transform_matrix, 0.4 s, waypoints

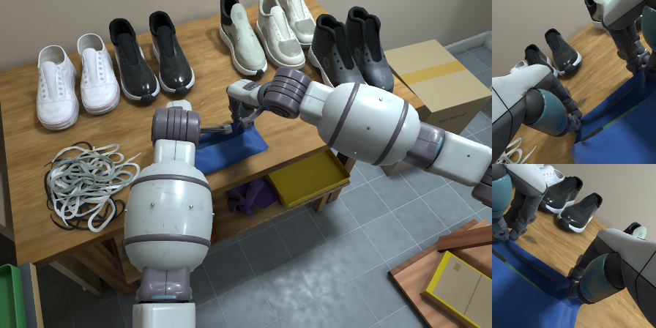R 863 -41 804, 13 1 -99, 98 13 13, 0, tips 21 47 154, 30 64 155, 5 60 154. L 867 116 802, 13 -2 -99, -98 14 -13, 0, tips 21 -53 154, 30 -68 155, 6 -59 154. Base. Camera 310 220 1495, 50 -25 -83, -43 -90 1
right matrix: -0.135 0.982 0.133 0.863 0.991 0.134 0.014 -0.041 -0.004 0.134 -0.991 0.804; gripper: 0.000; thumb: 0.021 0.047 0.154; index: 0.030 0.064 0.155; middle: 0.005 0.060 0.154
left matrix: -0.144 -0.981 0.130 0.867 -0.990 0.143 -0.017 0.116 -0.002 -0.131 -0.991 0.802; gripper: 0.000; thumb: 0.021 -0.053 0.154; index: 0.030 -0.068 0.155; middle: 0.006 -0.059 0.154
base: 0.000 0.000 0.000

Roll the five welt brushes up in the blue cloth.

right matrix: -0.135 0.982 0.133 0.884 0.991 0.134 0.015 -0.041 -0.003 0.134 -0.991 0.804; thumb: 0.023 0.066 0.148; index: 0.029 0.051 0.150; middle: 0.007 0.055 0.152
left matrix: -0.144 -0.981 0.132 0.888 -0.990 0.143 -0.016 0.116 -0.003 -0.133 -0.991 0.802; thumb: 0.023 -0.069 0.147; index: 0.029 -0.056 0.151; middle: 0.006 -0.056 0.152
